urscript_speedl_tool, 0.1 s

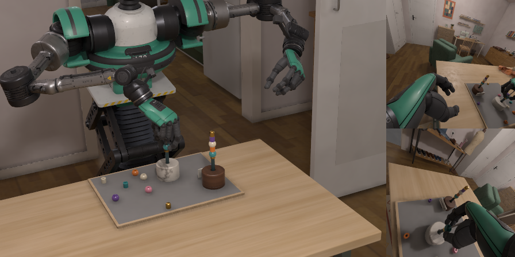R -107 771 1612, -1 100 0, 90 1 -44, 15, tips 15 30 125, 24 59 126, 6 61 126, -10 41 59, -22 41 54. L 207 683 1785, -67 64 -36, -48 -1 88, 31, tips 15 -24 125, 24 -70 125, 6 -70 125, -10 -40 66, -21 -39 60. Base. Camera 884, -2 41 91, 100 4 0

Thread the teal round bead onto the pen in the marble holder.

speedl(in_tool([0.024, -0.006, -0.054, 0.00, 0.00, -0.30]), a=5) # right
rq_move(201) # right
set_thumb([-0.001, -0.014, -0.001]) # right
set_index([0.000, 0.000, 0.000]) # right
set_middle([0.000, 0.000, 0.000]) # right
set_ring([0.000, 0.000, 0.000]) # right
set_little([0.000, 0.000, 0.000]) # right
speedl(in_tool([0.000, 0.000, 0.000, 0.00, 0.00, 0.00]), a=5) # left
rq_move(173) # left
set_thumb([0.000, 0.000, 0.000]) # left
set_index([0.000, 0.000, 0.000]) # left
set_middle([0.000, 0.000, 0.000]) # left
set_ring([0.000, 0.000, 0.000]) # left
set_little([0.000, 0.000, 0.000]) # left
set_base([0.000, 0.000, 0.00])
